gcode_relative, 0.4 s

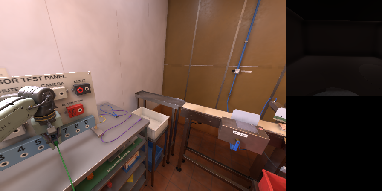R 730 214 994, 14 8 -99, 47 -88 0, 13. Base. Head -22 19. Camera 242 -35 1353, 87 -36 -33, -38 -92 0

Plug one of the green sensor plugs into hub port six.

G91 G1 X-0.5 Y-0.5 Z0.5 A0.0 B0.0 C0.0 S0.3
